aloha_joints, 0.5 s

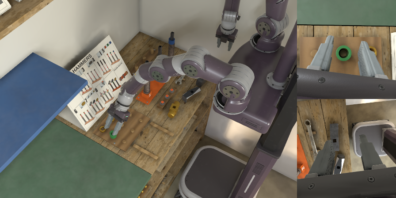R joints 16 9 55 120 -122 11 11, 257 -281 256, 0 -16 -99, -100 -8 1, 46. L joints 4 81 34 36 -66 39 -48, 531 353 77, 11 58 -81, 98 -18 0, 46. Torso joints 889. Base. Camera -85 1026 1452, 32 -53 -79, -85 -53 1
[0.078, 1.415, 0.595, 0.624, -1.146, 0.677, -0.840, 0.48, 0.280, 0.152, 0.952, 2.088, -2.128, 0.185, 0.200, 0.49, 0.889, 0.000, 0.000, 0.000]

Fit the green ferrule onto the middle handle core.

[0.076, 1.647, 0.451, 0.503, -1.108, 0.683, -0.892, 0.48, 0.281, 0.152, 0.952, 2.088, -2.128, 0.185, 0.200, 0.49, 0.889, 0.000, 0.000, 0.000]
